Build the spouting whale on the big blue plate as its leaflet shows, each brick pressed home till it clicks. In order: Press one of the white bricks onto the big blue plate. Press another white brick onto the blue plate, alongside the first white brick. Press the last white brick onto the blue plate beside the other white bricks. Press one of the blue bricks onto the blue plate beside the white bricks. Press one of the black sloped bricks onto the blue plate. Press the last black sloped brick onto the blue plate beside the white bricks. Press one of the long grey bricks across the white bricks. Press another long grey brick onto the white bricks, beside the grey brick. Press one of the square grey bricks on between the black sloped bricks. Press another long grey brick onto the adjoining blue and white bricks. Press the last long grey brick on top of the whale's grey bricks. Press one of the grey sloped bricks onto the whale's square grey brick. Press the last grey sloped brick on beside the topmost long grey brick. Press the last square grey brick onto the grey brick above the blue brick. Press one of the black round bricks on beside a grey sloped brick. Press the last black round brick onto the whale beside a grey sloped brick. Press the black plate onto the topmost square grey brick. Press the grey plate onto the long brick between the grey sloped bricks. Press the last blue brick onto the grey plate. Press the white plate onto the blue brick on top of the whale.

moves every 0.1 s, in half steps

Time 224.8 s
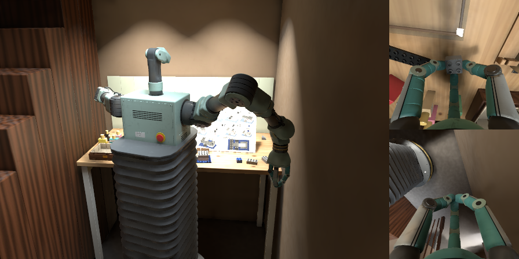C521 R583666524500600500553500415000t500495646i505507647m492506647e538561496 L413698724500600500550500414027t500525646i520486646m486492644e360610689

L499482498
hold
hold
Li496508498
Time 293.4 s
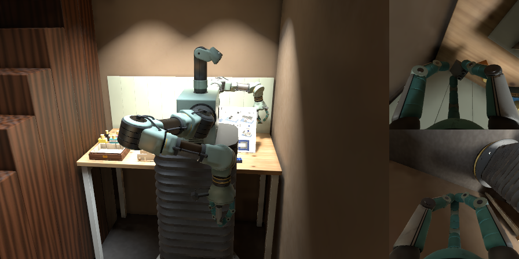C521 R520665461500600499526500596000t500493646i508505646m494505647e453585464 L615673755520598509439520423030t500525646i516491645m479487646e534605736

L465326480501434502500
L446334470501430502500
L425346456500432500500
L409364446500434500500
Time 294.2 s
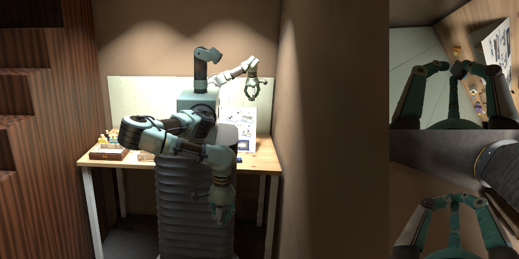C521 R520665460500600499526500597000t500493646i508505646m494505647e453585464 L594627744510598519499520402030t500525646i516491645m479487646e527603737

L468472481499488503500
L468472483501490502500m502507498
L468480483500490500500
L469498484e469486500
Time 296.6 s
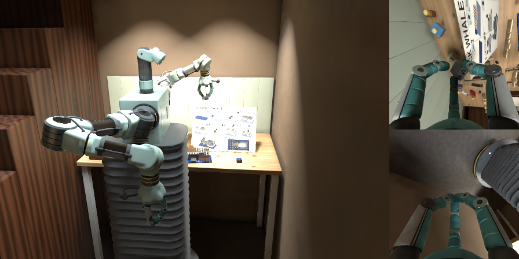C521 R461665462501600499522500598000t500493646i508505646m494505647e397585463 L514625744507598520512520403030t500525646i516491645m478487646e452599739

B460497504
B472498503
B484498502
B491499504
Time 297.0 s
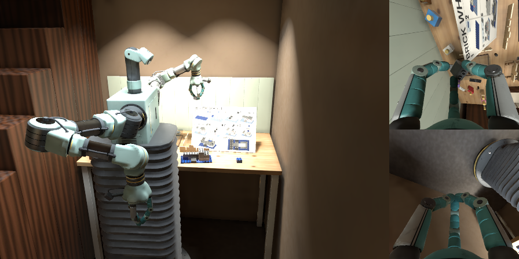C521 R451665463501600499521500598000t500493646i508505646m494505647e385585462 L502625744507598520512519403030t500525646i516491645m478487646e438599739

B486500514
B471501529
B456501543
B446500552
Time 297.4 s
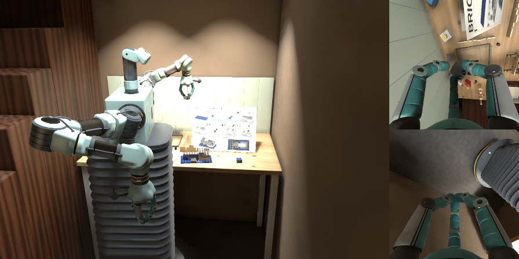C521 R453666467500600500512500599000t500493646i508505646m494505647e383585461 L479626751504598521521520404030t500525646i516491645m478487646e416598740

B444500554
B449500549
B462501537
B479500522
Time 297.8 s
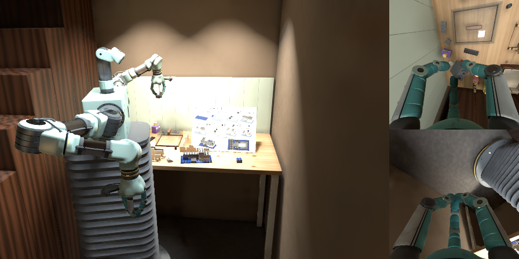C521 R445665472502600500500500600000t500493646i508505646m494505647e382585457 L434625758503598521533519408030t500525646i516491645m478487646e376599739

hold
hold
hold
hold
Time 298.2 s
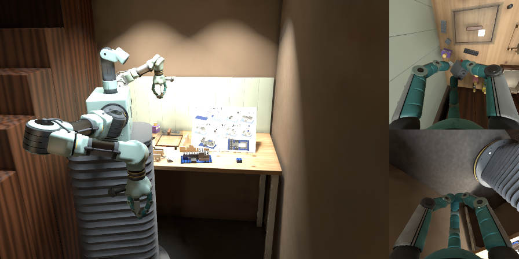C521 R450666472500600500499500600000t500493646i508505646m494505647e383585457 L438626758501598521533520408030t500525646i516491645m478487646e373599738

hold
hold
hold
hold
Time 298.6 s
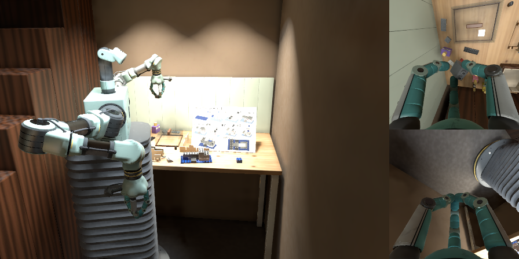C521 R448665472501600500499500600000t500493646i508505646m494505647e382585457 L435625758502598522534520408030t500525646i516491645m478487646e372599738

hold
hold
hold
hold
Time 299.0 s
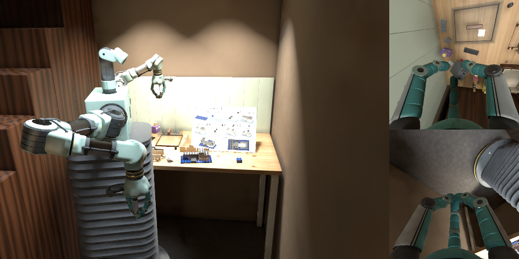C521 R449665472500600500499500600000t500493646i508505646m494505647e383585457 L437625758502598521534520408030t500525646i516491645m478487646e373599738

L500486482500498500500
L507484461500492500500
L519516427500478500500
L525560401500460500500
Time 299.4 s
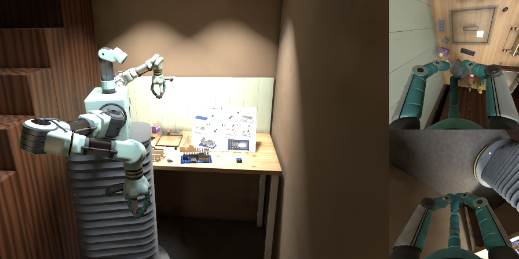C521 R448665472501600500499500600000t500493646i508505646m494505647e383585457 L437624753501598522537520409030t500525646i516491645m478487646e374598739

L529596386500444500500
L528610380500432500500
L527612382499424498500
L526610385499420498500
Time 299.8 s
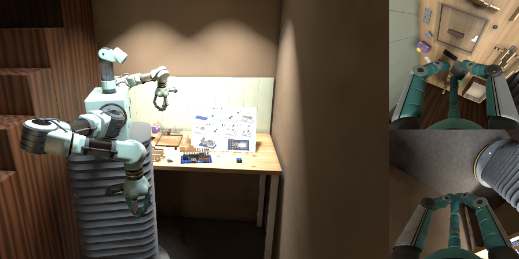C521 R448665472500600500499500600000t500493646i508505646m494505647e383585457 L442641735493597521565520427030t500525646i516491645m478487646e381601740

L530604388499416498500
L534600388499412498500
Rm504497497 L544596385499408498500
L557592380499402498500
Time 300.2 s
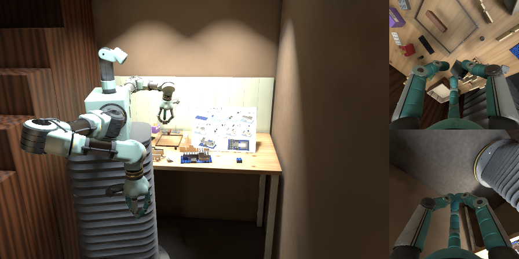C521 R448665472500600500499500600000t500493646i508505646m494505647e383585457 L448658716485597516591520465030t500525646i516491645m478487646e396604741

L572584375499398498500
L590572374499396498500e649558470
L606556375499396498500
L620536379499400498500
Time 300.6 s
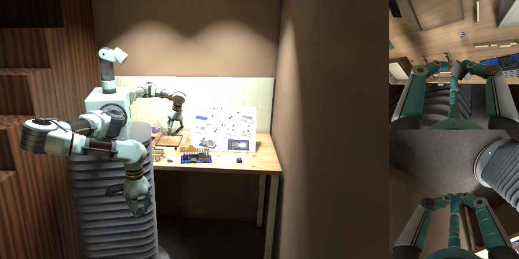C521 R448665472500600500499500600000t500493646i507505646m494505646e382585457 L464672693479598504595520526030t500525646i516491645m478487646e420613737

L629520384499406498500
L636508389499414498500t500496499m505504498
L633508397499424498500
L624518409500436500500
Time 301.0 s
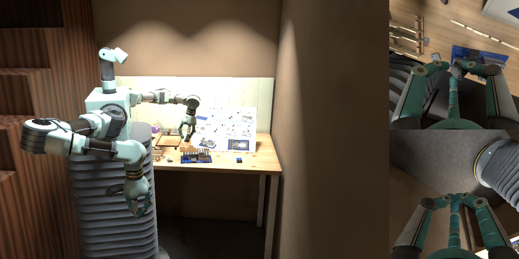C521 R448665472500600500499500600000t500493646i507505646m494505646e382585457 L486674675479598494572520566030t500525646i516491645m479486646e442622726

L599532426500450500500
L564544453502468499500
L531544477501484497500
L510534493m503506498
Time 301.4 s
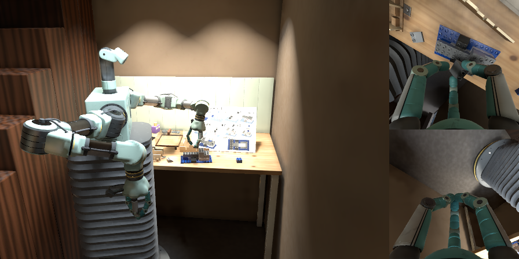C521 R449665472500600500499500600000t500493646i507505646m494505646e382585457 L497681667480598491559519579030t500525646i516491645m479486646e453628716

hold
hold
L498502501
Rm504498498 L498500501
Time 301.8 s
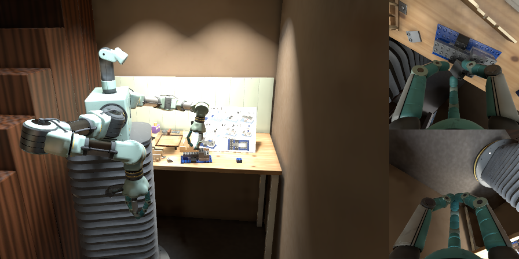C521 R448665472501600500499500600000t500493646i507505646m494505646e382585457 L497683667481598490559519579030t500525647i516491645m479487646e453630715

hold
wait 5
L497498504
hold
hold
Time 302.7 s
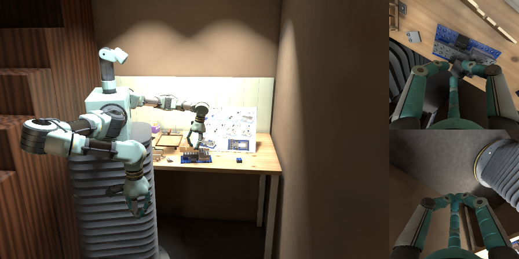C521 R448665472500600500499500600000t500493646i507505646m494505646e382585457 L497683667481598491559519579030t500525647i516491645m479487646e453630715

L497498504
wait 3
L496500505500494500500
L493500508500488500500
L489502510500482500500
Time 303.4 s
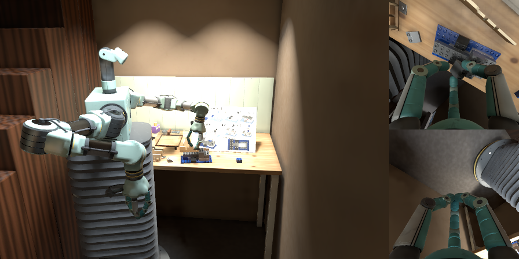C521 R448665472500600500499500600000t500493646i507505646m494505646e382585457 L497683667481598490557519580030t500525647i516491645m479487646e452630716

L489504510500482500500
L492512506
L494520505
L496522502
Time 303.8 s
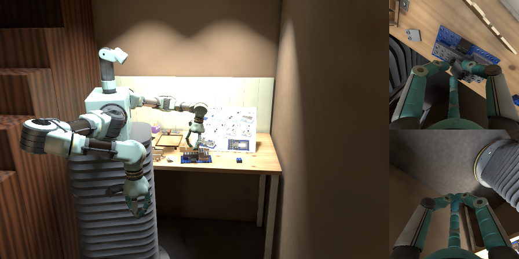C521 R448665472501600500499500600000t500493646i507505646m494505646e382585457 L496685669482598489551519584030t500525647i516491645m479487646e450632717

L498522501
L498518501
L501516502
L501510502m502506498
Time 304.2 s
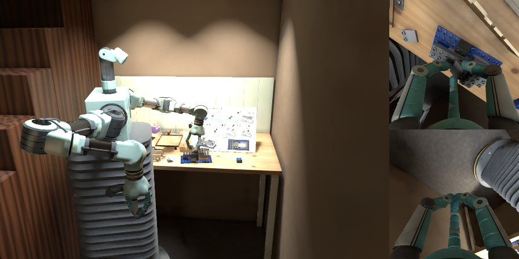C521 R448665472500600500499500600000t500493646i507505646m494505646e382585457 L496688669482598489550519584030t500525647i516491645m479487646e449634716

L503508501
hold
L501502497
hold
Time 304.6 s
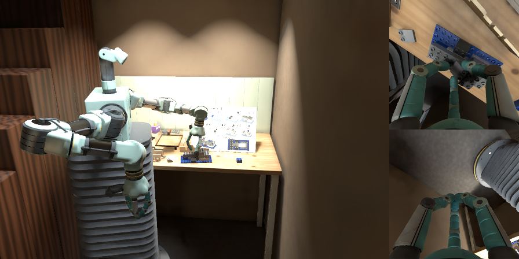C521 R448665472500600500499500600000t500493646i507505646m494505646e382585457 L496690669482598489550519584030t500525647i516491645m478487646e450634716

hold
hold
L497498504
L499498507
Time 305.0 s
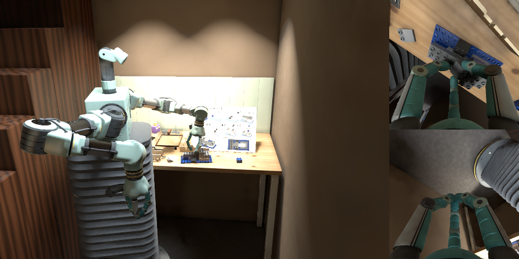C521 R448665472500600500499500600000t500493646i507505646m494505646e382585457 L497690668482598489550519584030t500525647i516491645m478487646e450635716

L498500510
L498500505
L498500501
hold
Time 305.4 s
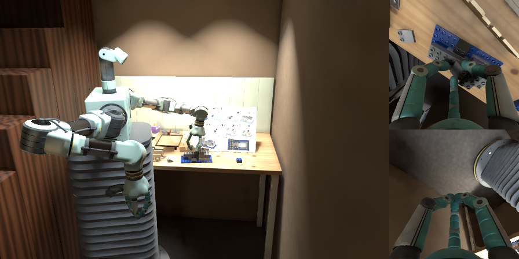C521 R448665472500600500499500600000t500493646i507505646m494505646e382585457 L497690669482598489550519584030t500525647i516491645m478487646e450634716

hold
L497498499
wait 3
Lt500498499m502503499
L498496501t500499500m501500500
L498494501t500501500i501499500m499499500
L498492501t500502500i503498500m498499500
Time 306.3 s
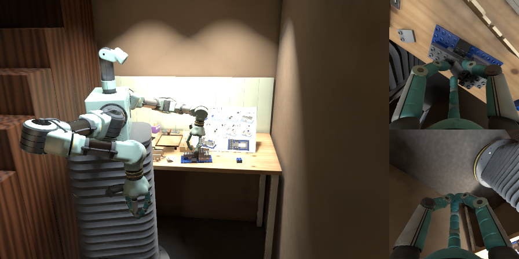C521 R448665472500600500499500600000t500493646i507505646m494505646e382585457 L497690669482598489550519584031t500526647i516491645m478486646e450634716

L498484501t500502500
L498476501
L498466501m500501500
L496464502i503498501
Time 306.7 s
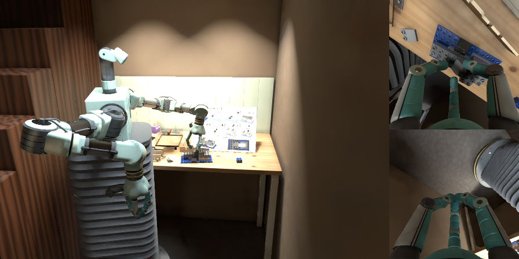C521 R448665472500600500499500600000t500493646i507505646m494505646e382585457 L497687669482598489550519584036t500528647i519489645m476486646e450633716

L496472502i504498502m500500501
Li504498502
Lm499499500
Li502499500
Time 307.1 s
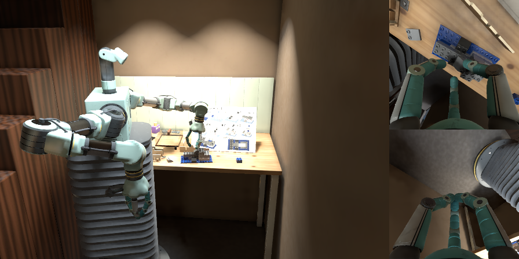C521 R448665472500600500499500600000t500493646i507505646m494505646e382585457 L497684669482598489550519584039t500528647i523486647m476486646e451631717

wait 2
L500498500500498496500t500495500i496502500m504502500
L503498501503498494500i496502500
L503500501504500491500t500495500i496502500m504502500
L503500501506500490500t500495500i496502500m504502500
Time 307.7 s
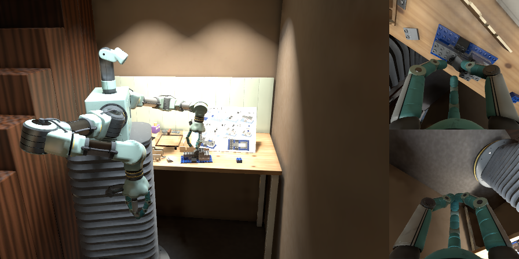C521 R448665472500600500499500600000t500493646i507505646m494505646e382585457 L497684669484598490550517585032t500523647i521488646m479488646e450631717

L502500499506500490500t500495500i496502500m504502500
L503500501506500490500t500495500i496502500m504502500
L502500499504500491500t500495500i496502500m504502500
L503502501504500491500t500495500i496503500m504503500
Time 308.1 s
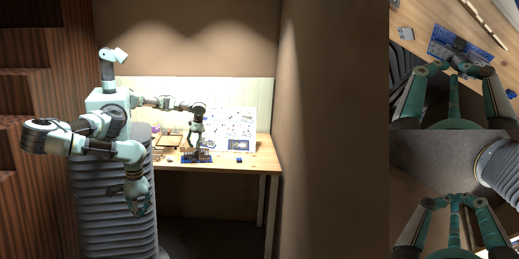C521 R448665472500600500499500600000t500493646i507505646m494505646e382585457 L498684669490599493551511585021t500517647i516490646m483490646e450631717

L503502501506500490500t500495500i496503500m504503500
L503500501506500490500t500495500i496503500m504503500
L503500501506500490500t500495500i496502500m504502500
L503500501504500491500t500495500i496502500m504502500
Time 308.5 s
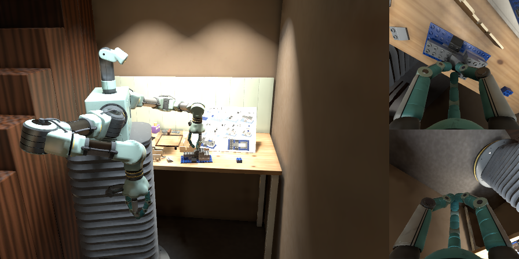C521 R448665472500600500499500600000t500493646i507505646m494505646e382585457 L499685669495600496552506585009t500510647i512493647m488493647e450632717

L503500501504500491500t500494500i496502500m504502500
L503502501504500491500i495503500m504503500
L502506499503500494500i495503500m504503500
L500514500503500496500t500498499i495503499m505503499
